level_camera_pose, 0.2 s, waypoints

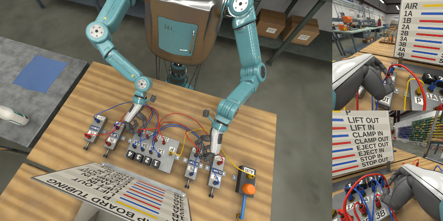R -123 707 212, 32 72 -62, -89 0 -46, 3, tips 18 34 107, 18 58 108, 6 45 63. L 131 691 119, -65 73 -19, -27 1 96, 2, tips 17 -34 107, 19 -58 109, 7 -45 62. Base. Camera 806, 0 91 42, 100 0 0
R469677303532572438411500454003t500500500i500500500m500500500 L533673280435573481473501596002t500500500i500500500m500500500 B500500500

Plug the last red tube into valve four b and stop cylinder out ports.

R470682303532570436411500455000t503524483i505477483 L533681279432571479471500596000t503477485i505522484
